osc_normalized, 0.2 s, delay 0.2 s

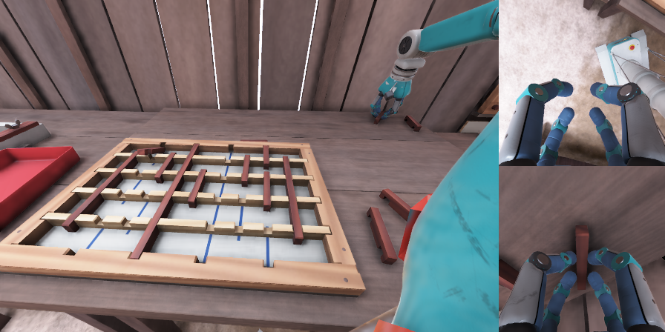R 278 -835 28, 9 -19 -98, 76 -62 19, 23, tips 0 -17 123, 18 0 123, 0 19 123, -18 0 123. L 389 303 226, -1 0 -100, 41 -91 0, 31, tips 0 22 123, 22 0 123, 0 -22 123, -22 0 123. Base. Head -43 38. Camera 139 -59 278, 58 -54 -61, -68 -73 0

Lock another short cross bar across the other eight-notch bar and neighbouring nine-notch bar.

[0.000, 0.000, 0.000, 0.000, 0.000, 0.000, 0.76, 0.000, -0.011, -0.002, 0.012, 0.000, 0.000, 0.000, -0.019, 0.000, 0.019, 0.000, 0.001, 0.000, 0.000, 0.000, 0.000, 0.000, 0.000, 0.50, 0.000, 0.000, 0.000, 0.000, 0.000, 0.000, 0.000, 0.000, 0.000, 0.000, 0.000, 0.000, 0.000, 0.000, 0.000, 0.000, 0.000]
